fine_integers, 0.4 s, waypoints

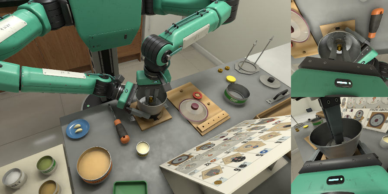R 558 2 51, 63 74 -26, 76 -65 -1, 105. L 558 2 91, 0 0 -100, -32 -95 0, 17. Base. Camera 906 -230 550, -58 35 -74, 46 89 6
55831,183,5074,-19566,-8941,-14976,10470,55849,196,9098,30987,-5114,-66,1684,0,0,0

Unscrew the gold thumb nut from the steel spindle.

55815,202,4993,-19606,-9011,-15010,9572,55830,205,9112,30081,9047,-3,0,0,4,4
